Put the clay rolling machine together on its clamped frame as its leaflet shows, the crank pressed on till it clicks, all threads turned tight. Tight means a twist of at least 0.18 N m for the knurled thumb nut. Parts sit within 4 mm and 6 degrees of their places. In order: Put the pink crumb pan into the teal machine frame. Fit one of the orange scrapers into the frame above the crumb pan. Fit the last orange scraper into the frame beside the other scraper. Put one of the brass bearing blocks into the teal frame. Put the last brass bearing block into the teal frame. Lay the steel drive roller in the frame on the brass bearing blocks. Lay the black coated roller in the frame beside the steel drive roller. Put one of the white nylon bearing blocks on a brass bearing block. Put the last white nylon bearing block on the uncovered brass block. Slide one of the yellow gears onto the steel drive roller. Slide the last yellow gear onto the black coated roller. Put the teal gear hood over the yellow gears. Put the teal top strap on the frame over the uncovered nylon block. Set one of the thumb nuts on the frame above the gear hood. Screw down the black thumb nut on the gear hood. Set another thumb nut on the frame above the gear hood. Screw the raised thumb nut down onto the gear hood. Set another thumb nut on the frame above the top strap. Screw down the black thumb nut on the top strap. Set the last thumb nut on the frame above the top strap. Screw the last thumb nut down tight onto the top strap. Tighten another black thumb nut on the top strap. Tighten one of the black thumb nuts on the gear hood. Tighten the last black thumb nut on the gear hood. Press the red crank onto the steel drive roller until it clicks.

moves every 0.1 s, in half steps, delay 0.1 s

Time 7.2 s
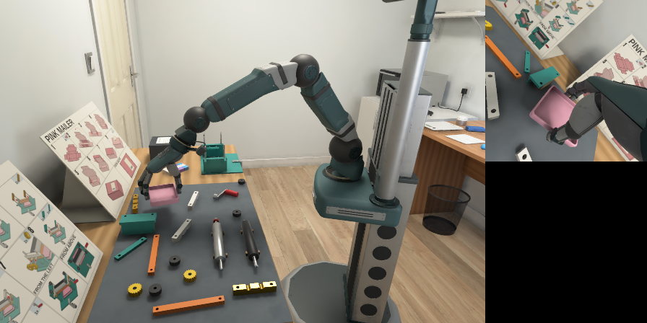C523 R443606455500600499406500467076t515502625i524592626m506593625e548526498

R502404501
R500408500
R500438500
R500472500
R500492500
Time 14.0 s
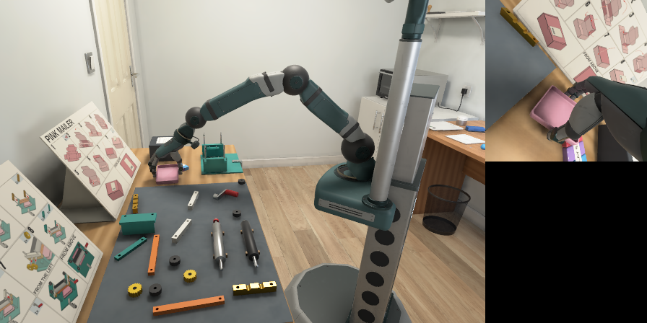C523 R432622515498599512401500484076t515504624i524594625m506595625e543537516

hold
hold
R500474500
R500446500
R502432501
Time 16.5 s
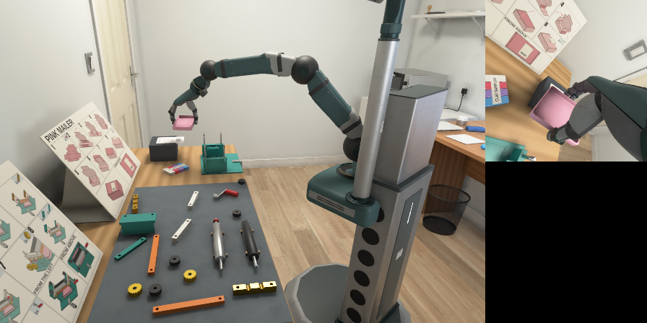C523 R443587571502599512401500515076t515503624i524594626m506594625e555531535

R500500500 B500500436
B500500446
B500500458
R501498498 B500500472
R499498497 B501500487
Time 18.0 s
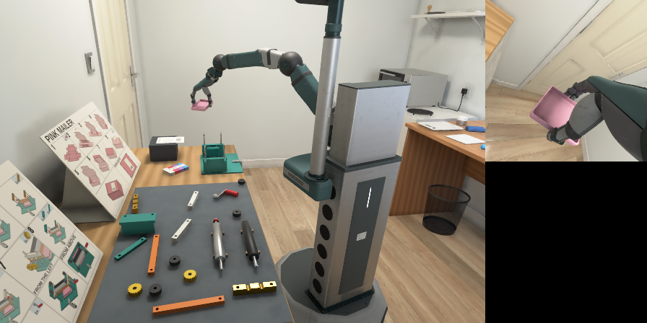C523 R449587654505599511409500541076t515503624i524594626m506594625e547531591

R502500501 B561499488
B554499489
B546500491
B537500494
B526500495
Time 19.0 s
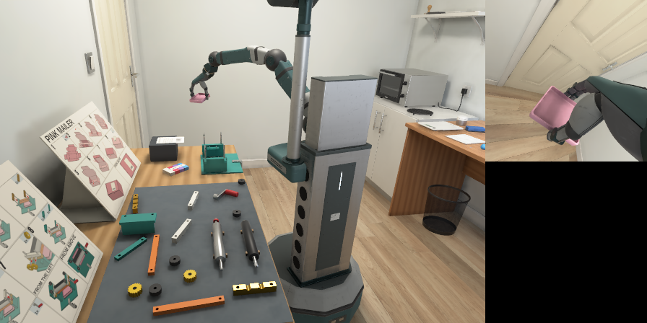C523 R442587689506599511411500545076t515503624i524594626m506594625e538531621

R490500456499496502500
R481498409496490503500
R478498386496488503500
R479500389495488502500
R479500389495488502500
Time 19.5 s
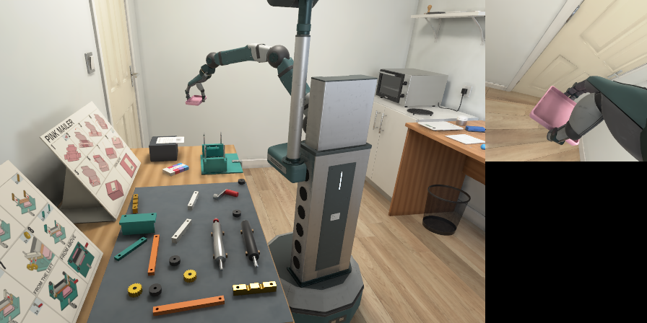C523 R438587671503599510408499539076t515503624i524594626m506594625e540526615

R480498387495488502500
R486498388495488502500
R491500388495488502500
R499500385495488502500
R505498385495488502500
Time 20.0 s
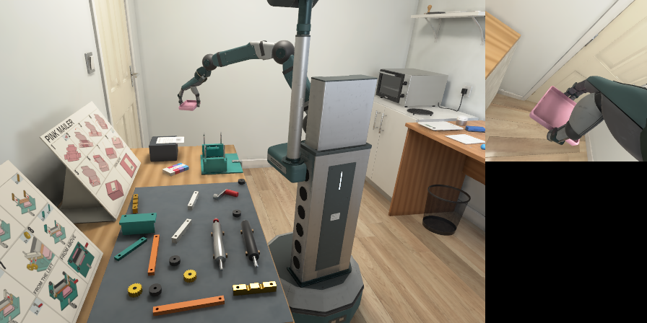C523 R435587639500600505404499528076t515503624i524594626m506594625e545520602

R510498385495488502500
R510500385493488501500
R514500385494488499500
R522500387494488499500
R530498388495488502500
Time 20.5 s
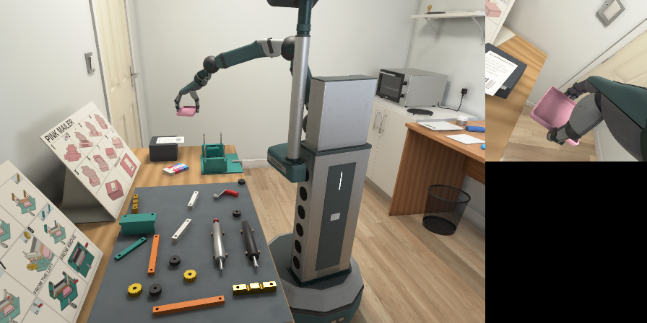C523 R438587613499600501402499518076t515503624i524594626m506594625e551517595

R536498391495488502500
R539498393494486499500
R542500392494486499500
R548500392494486499500
R553500397494486499500
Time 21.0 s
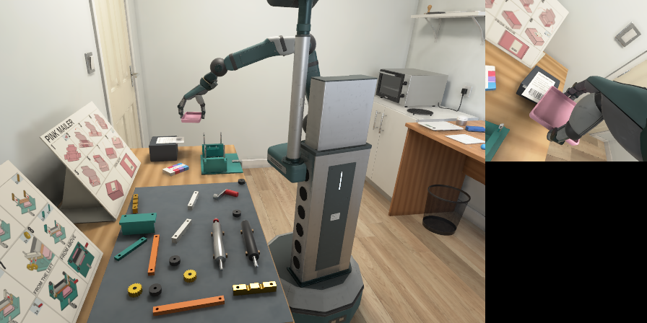C523 R448587585498600496400498506076t515503624i524594626m506594625e562513589

R559500402494486499500
R566500405492486498500
R570498407493486497500
R568502411493486497500
R557520425495488497500
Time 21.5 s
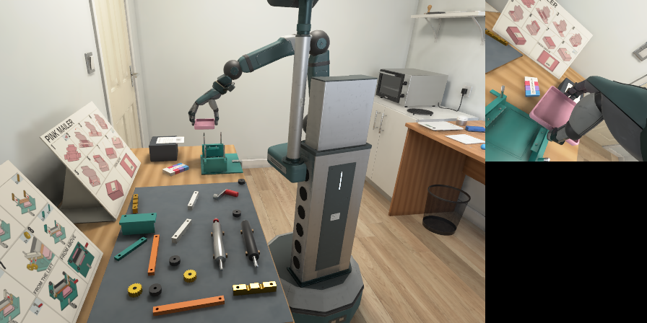C523 R465587560500600491400499493076t515503624i524594626m506594625e575511588

R544538443496490498500
R524554467
R509564485498498499500
R501570494
R501566498
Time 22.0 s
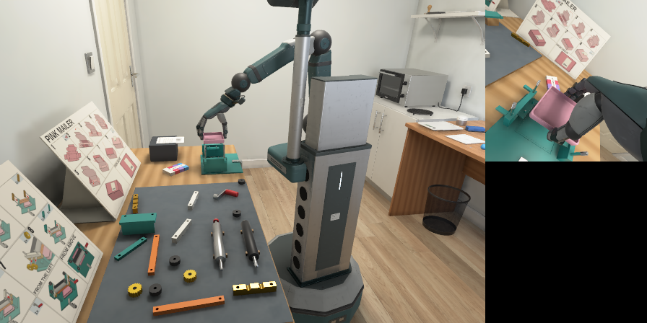C523 R472602550502599488401500487076t515503624i524594626m506594625e575511587

R500544500
R500522500
hold
R500502500
hold
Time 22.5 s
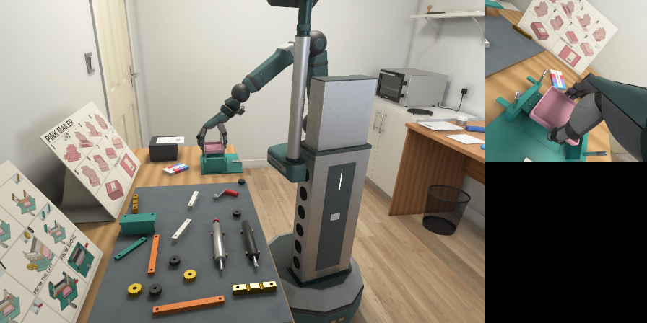C523 R472608550502599488401500487076t515503624i524594626m506594625e572511586

hold
R502518501501500498500
R502536501502500496500
R502544501503500495500
R502542501503500495500
R501540503503500495500
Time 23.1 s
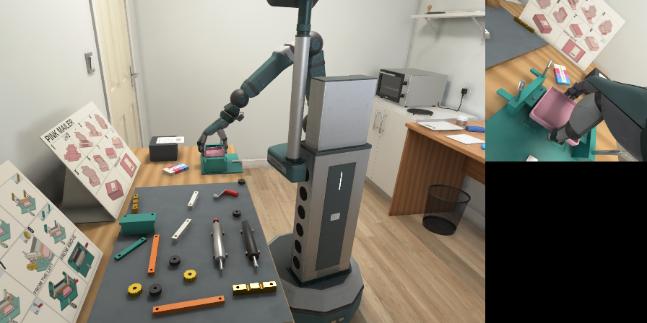C523 R472616550505599489401504487076t515503624i524594626m506594625e567512584

R501536503503500495500
R500526500
R498514499
R498506499
R496506498
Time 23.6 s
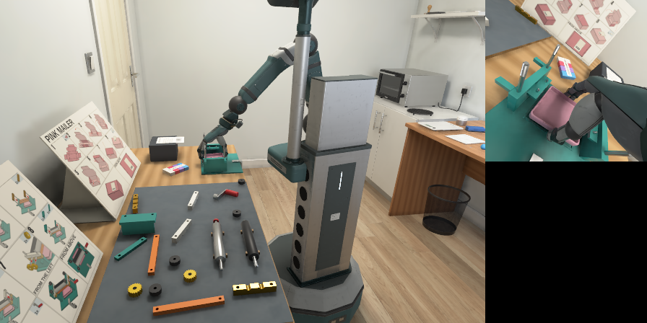C523 R472622551507599490401505487075t515503624i524593626m507593625e562513583

R495506497500500500500t501512501i500496500m499496501
R496506498499500502500
R500506500497500507500
R503506499496500509500
R503506499497500507500
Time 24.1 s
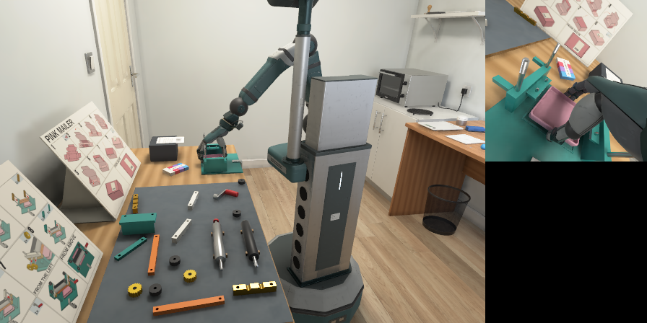C523 R472623551503599489401501487076t516502625i524593626m506593626e562513583

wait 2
Rt500509500i500497500m500496500
Rt500503500i500499500m500499500
Rt500499500i500501500m500501500
Rt500497500i500503500m500503500
Rt500495500i500505500m500506500
Rt500492500i500506500m500508500
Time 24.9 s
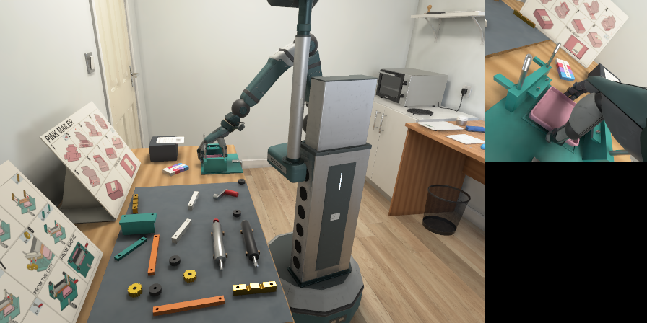C523 R472623551500599488401499487080t515500624i524595626m506595625e562513583

Rt500492500i500504500m500507500
Rm500506500
R500498500t500499500m500501500
R502478501t500502500m500499500
R504458502m500498500
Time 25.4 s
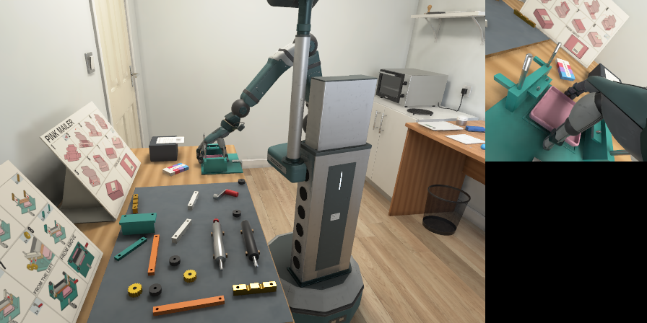C523 R472622550501599488401499487094t515492624i524600626m506602626e564513583

R504436500m500498500
R503422499
R500410500
R502406501
R500402500
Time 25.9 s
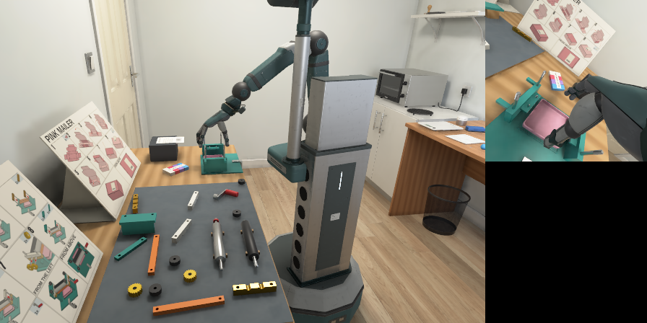C523 R472604551500599488401499487092t515494624i524600626m506600625e574511586

R500408500
R500438500
R500474500
R500492500
R500498500
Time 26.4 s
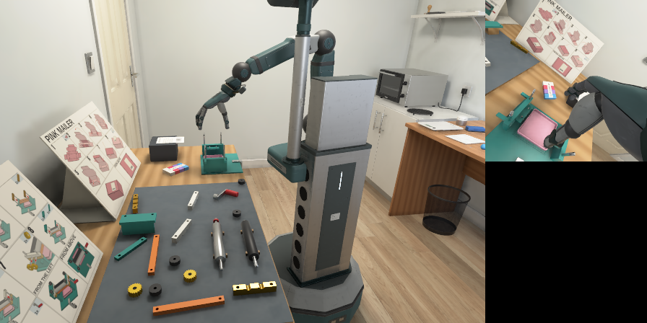C523 R472587551501599488401499487092t515494624i524600626m506600625e581510588

hold
hold
B499500499
B494500498
B487500496
B480500494
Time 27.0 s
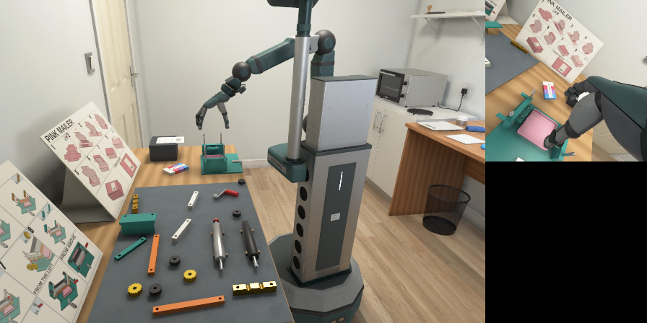C523 R473587550501599488401499487092t515494624i524600626m506600625e582510586

B474500492
B467500491
B461500489
B456501487
B450501485
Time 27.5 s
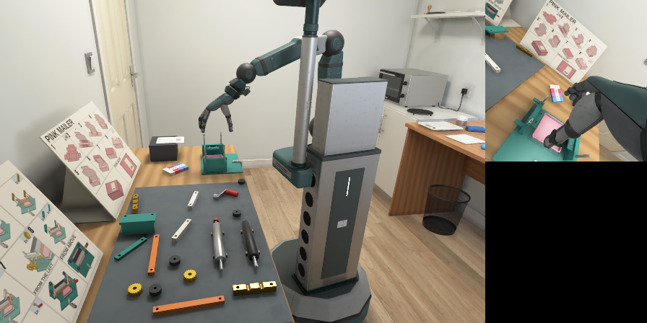C523 R477587539500599488401499490092t515494624i524600626m506600625e587510574

B445501485
B440501484
B437501482
B434501481
B431501480
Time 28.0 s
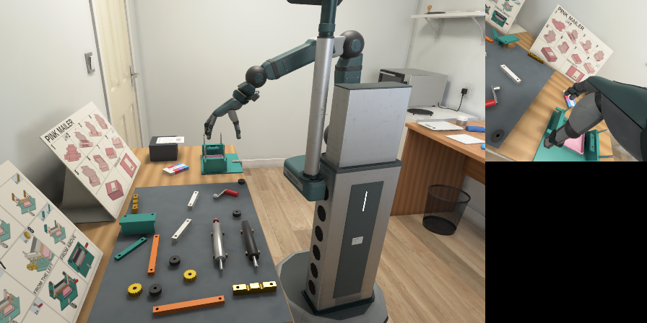C523 R486587516499599488400499497092t515494624i524600626m506600625e599510539

B428501479
B427502479
B426502478
B425502479
B425501480
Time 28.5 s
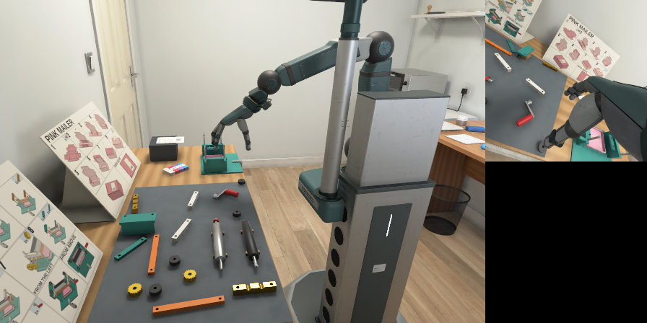C523 R493587491499599488400499504092t515494624i524600626m506600625e607510509

B427501480
B429502479
B431502479
B434501482
B437501484
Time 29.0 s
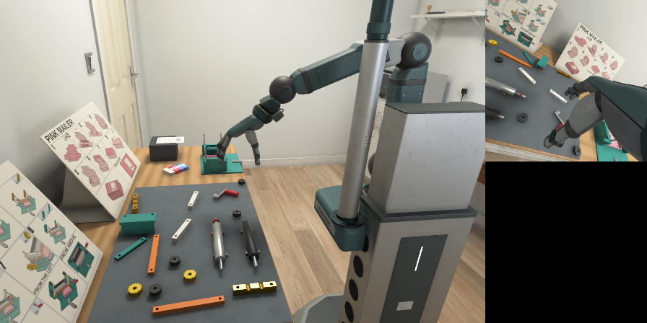C523 R500587459498599488401499512092t515494624i524600626m506600625e615510464

R500500500 B441501483
B445501484
B450501486
B455501487
B461501489
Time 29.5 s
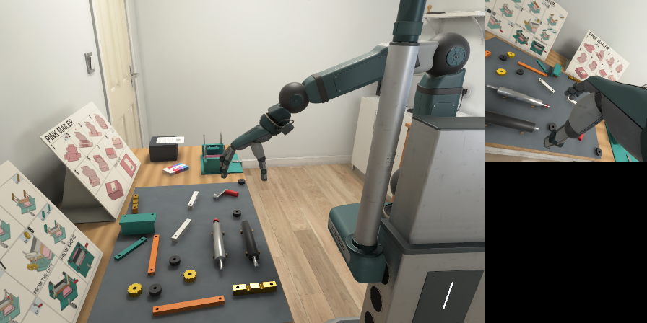C523 R503587438497599488402499518092t515494624i524600626m506600625e618510440

B467501491
B474500494
B480500496
B487500496
hold
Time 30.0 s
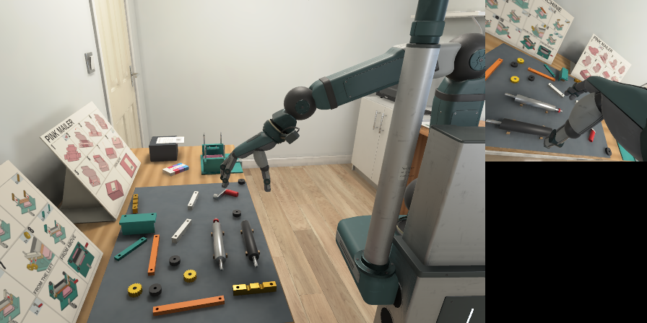C523 R504587425497599489402499521092t515494624i524600626m506600625e619510424

hold
hold
hold
hold
hold
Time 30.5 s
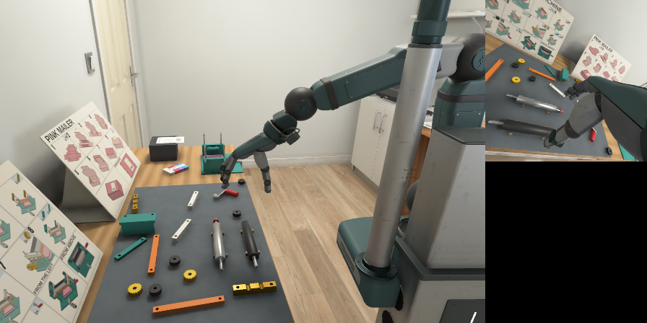C523 R504587424497599489402499521092t515494624i524600626m506600625e619510423

R458498491503492499500t500509500i500492500m500492500 B500500500
R416496481507486499500t500513500i500488500m500489500
R395500475507482499500m500489500
R396500471509482500500t500511500i500490500m500488500
R402506469508482502500t500512500i500489500m500488500
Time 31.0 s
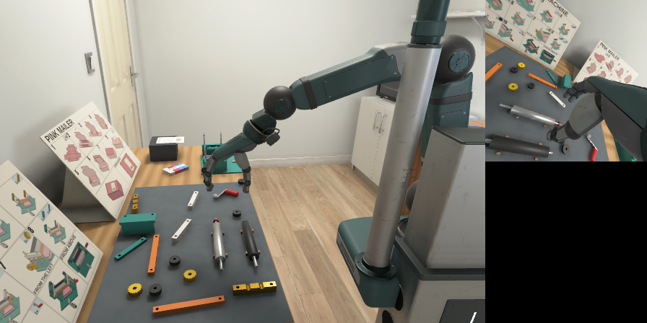C523 R490587421499600492401500513070t516505624i524590626m506591625e605512423

R403520466508484502500t500513500i500489500m500488500
R412540466506484501500t500511500i500489500m500488500
R421556465506484501500t500509500i500489500m500489500
R426566465506486501500t500502500i500494500m500494500
R426566465505486503500t500502500i500495500m500496500
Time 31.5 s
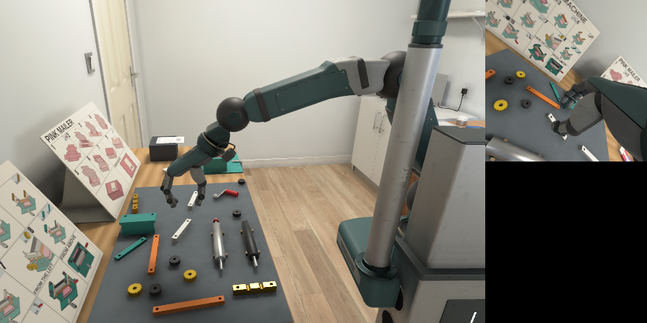C523 R463596412500600500400500496036t515521625i524572626m506572626e576523420

R426566461507484503500t500499500
R430560461507484503500t500504499i500496499m500497499
R454540472504490502500t500503500i500499500m501500500
R480518486502496501500
Ri500501500
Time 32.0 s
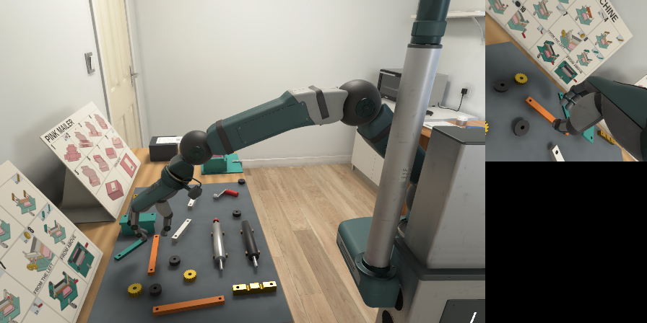C523 R447610404500600505401501485030t516524624i524568625m506569625e561535417

hold
R500500500
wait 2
R501524503
R502548505
R500550504
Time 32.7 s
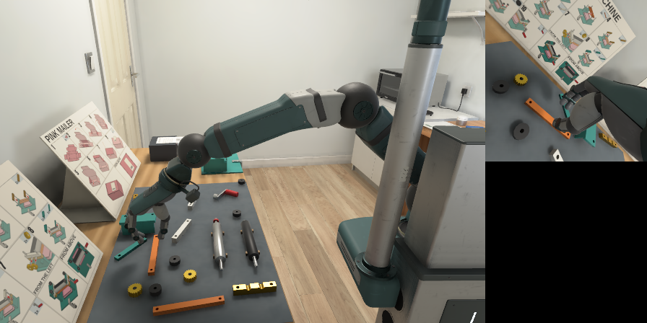C523 R447614404499600505401500484030t516524625i524569625m507569626e560536417

R501536503
R502528501
R502526501
R500516500
hold
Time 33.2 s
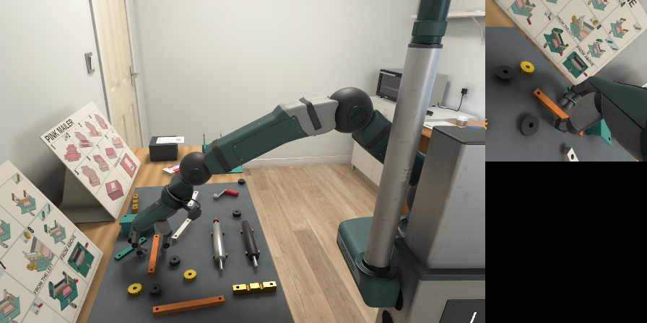C523 R447623405499600505401500485030t516524625i524569625m507569626e558538417

Rt500506500i500496500m500494500
hold
hold
Rt500507499i500495500m500494499
R498504499t500508499i500496500m500494499
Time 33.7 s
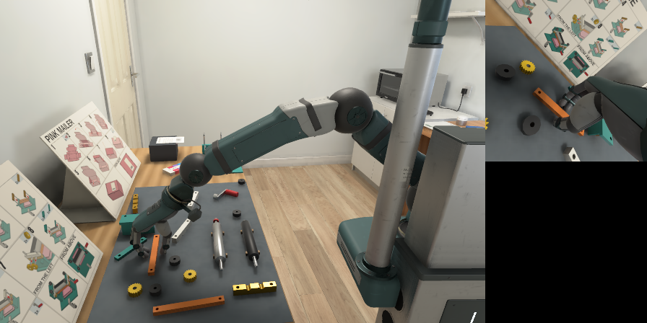C523 R448623405499600505401500485024t515526625i524565625m507564626e558538417

Ri500496500m500495500
Ri500495500m500495500
Rt500508499i500495500m500496500
Ri500495500m500495500
Rt500509499i500495500m500495500
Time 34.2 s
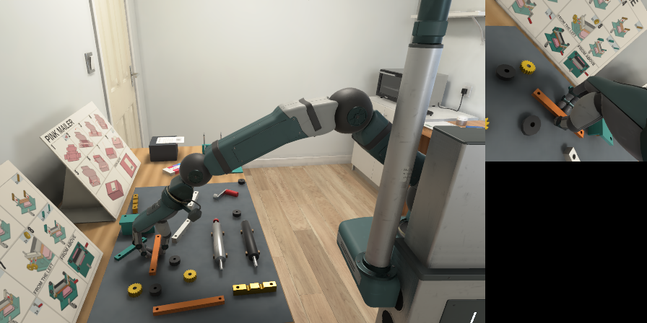C523 R448623405500600505401500484014t515528625i524558625m507556625e558538417

Rt500504499i500495500m499500500
Ri500495500
Rt501509498i499498499m499497499
Rt501516496i499497498m500493498
Rt502522494i498494497m500491497
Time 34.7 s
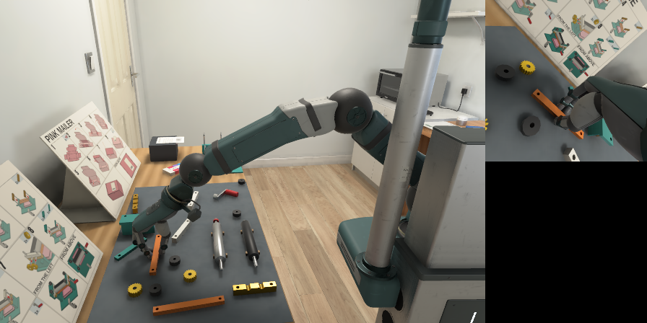C523 R447623405499600505401500485011t515528625i524554626m506555625e558538417

Rm499492496
Ri498493497m499492496
hold
hold
R498476499
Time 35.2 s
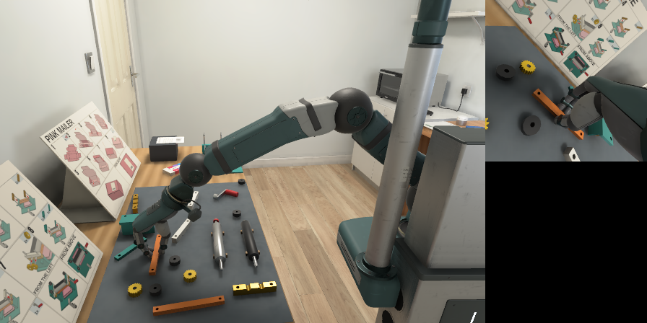C523 R448623405499600505401500484009t515530625i523554625m506554626e558538417

R498448499
R500432500
R502430501
R500420500
R500410500
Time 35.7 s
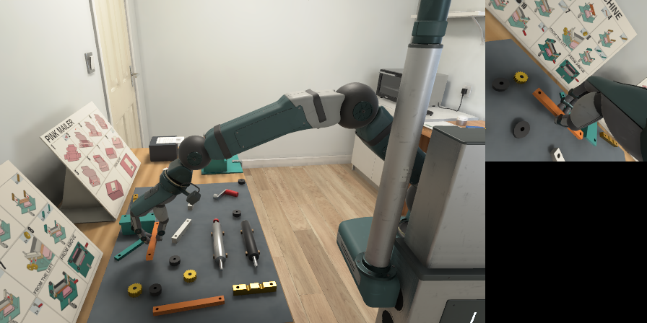C523 R447610405499600505401500484009t515531625i523555625m507554626e561535417

R502402501
R502408501
R500436500
R500472500
R500492500
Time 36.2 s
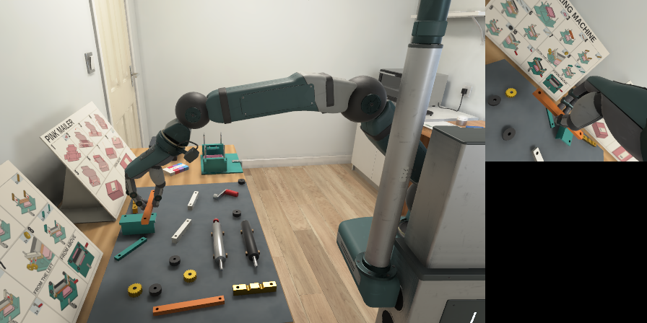C523 R447587405499600505401500484009t515531625i523555625m507554626e564532418

Rm499491495
hold
R500500500
hold
hold
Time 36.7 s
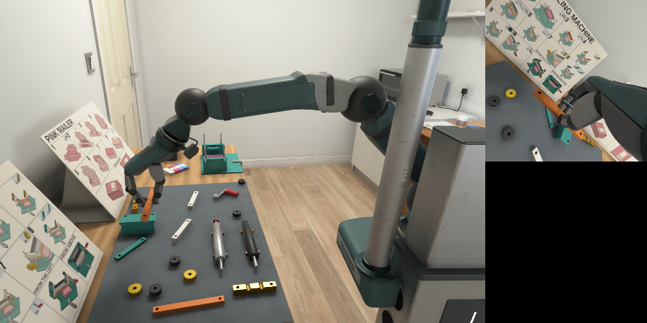C523 R447587405499600505401500484009t515531625i523555625m506554625e564532418

B502500501
B507500503
B515500505
B523500508
B531500511
B538500514
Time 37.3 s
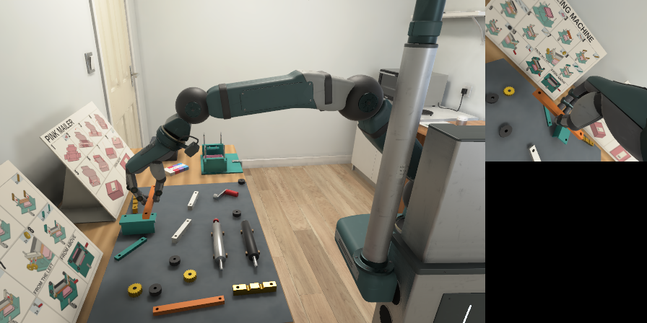C523 R447587409499600505402500483009t515531625i523555625m506554625e564532426

B545501516
B551501518
B556501519
B561501521
R501500498 B565501523
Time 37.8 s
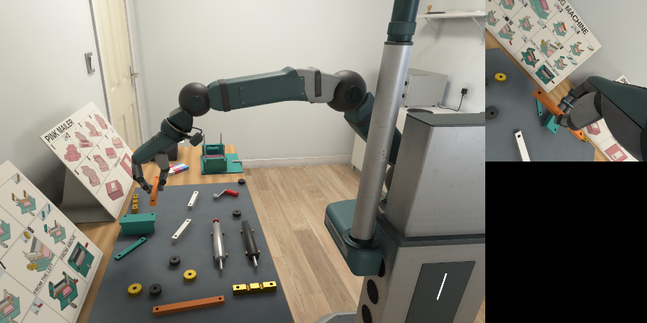C523 R446587422499600505403500477009t515531625i523555625m506554625e562532444

B568502524
B571502525
B572502525
B573502524
B572502525
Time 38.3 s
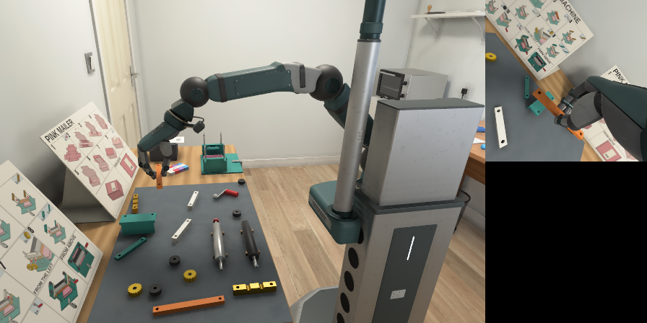C523 R444587442498600505405500468009t515531625i523555625m506554625e556532475

B571502524
Rt501520494i499493498m499490495 B569502523
B566501522
B562501521
B558501521
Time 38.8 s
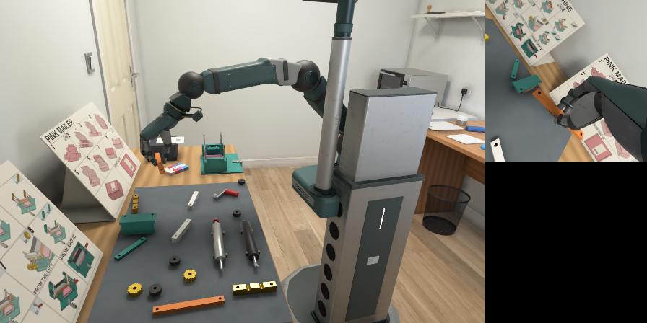C523 R438587466498600505409500459009t515531625i524555626m506554626e546532511

B552501520
R499500502 B546501516
B539501513
B532501511
B525500508
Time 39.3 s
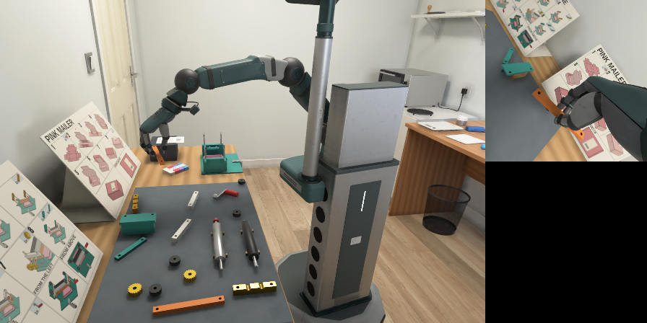C523 R434587478498600505411500454009t515531625i524555626m506554626e540532528

B517500505
B509500503
hold
hold
hold
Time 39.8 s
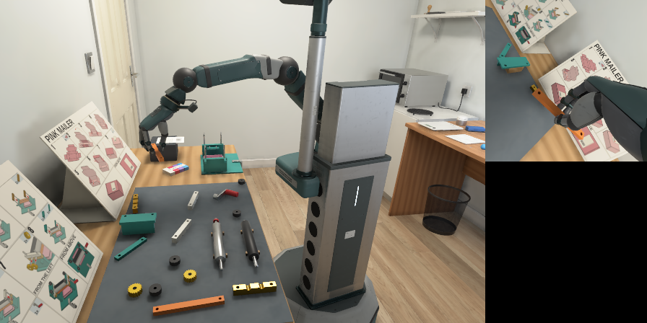C523 R432587483497600505412500452009t515531625i524555626m506554626e538532534

hold
R510500544500506500500 B500500500
R520498589500512500500
R530494611500514500500
R531498607503514499500
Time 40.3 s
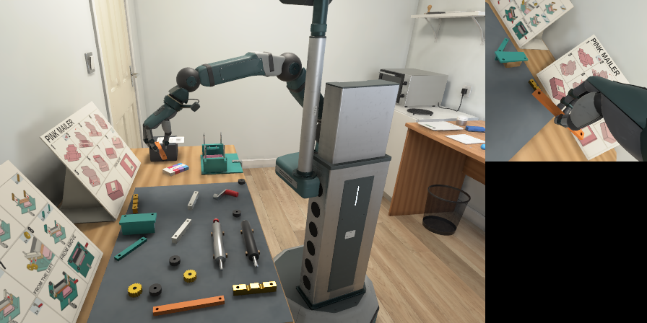C523 R434587492498600505410500456009t515531625i524555626m506554626e542527538

R535500605503514499500
R541500605501514498500
R549498603501516498500
R553500600501516498500
R558498598503514499500
